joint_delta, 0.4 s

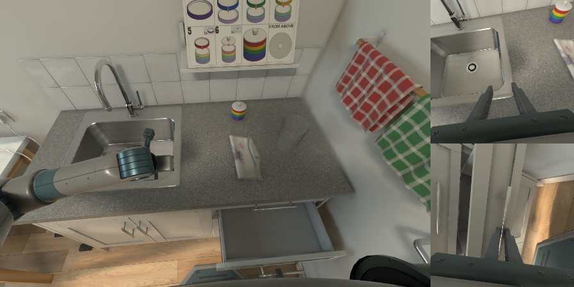R joints -37 -9 25 69 -50 34 126, 167 -287 652, 82 0 -57, -57 0 -82, 12. L joints 47 39 -74 134 27 -98 80, 512 157 1051, 50 0 -87, 0 -100 0, 50. Torso joints 943. Base. Head -5 52. Camera 127 -6 1661, 61 -5 -79, -9 -100 0

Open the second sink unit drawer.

R494499500500502502500488 L500500500501500500500500 B500500500
